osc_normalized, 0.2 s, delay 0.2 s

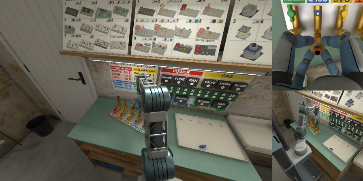R 561 248 140, 0 0 -100, 91 42 0, 27, tips 0 -24 157, 23 0 157, 0 22 157, -23 0 157. Base. Camera 25 180 735, 78 15 -61, 19 -98 0

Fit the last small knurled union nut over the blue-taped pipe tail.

[0.001, 0.001, -0.090, 0.000, 0.000, 0.000, 0.85, 0.000, 0.000, 0.000, 0.000, 0.000, 0.000, 0.000, 0.000, 0.000, 0.000, 0.000, 0.000, 0.000, 0.000, 0.000]
